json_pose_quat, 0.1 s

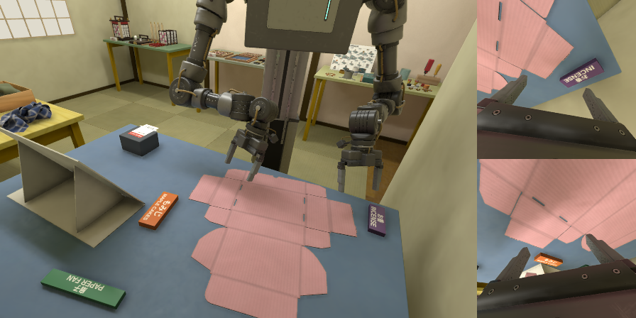R 387 -156 121, 29 -31 -91, 74 68 0, 110. L 415 234 111, 41 9 -91, -21 98 0, 110. Base. Camera 1036 -132 586, -83 -4 -55, -8 100 6
{"right": {"position": [0.387, -0.156, 0.121], "rotation": [0.198, 0.393, 0.894, -0.085], "gripper": 0.110}, "left": {"position": [0.415, 0.234, 0.111], "rotation": [0.214, -0.104, 0.971, 0.022], "gripper": 0.110}, "base": [0.000, 0.000, 0.000]}

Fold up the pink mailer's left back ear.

{"right": {"position": [0.386, -0.156, 0.121], "rotation": [0.199, 0.393, 0.894, -0.085]}, "left": {"position": [0.414, 0.235, 0.111], "rotation": [0.215, -0.104, 0.971, 0.021]}, "base": [0.016, 0.000, -0.052]}
